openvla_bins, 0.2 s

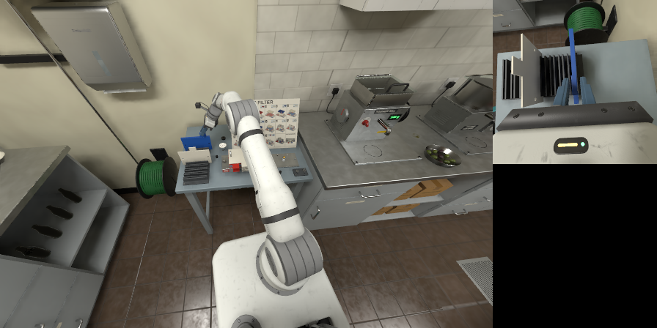R -256 -186 958, -57 57 59, -11 -77 63, 19. Base. Camera 1620, 0 -64 -77

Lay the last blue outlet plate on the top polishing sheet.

129 133 133 128 128 128 44 128 128 128
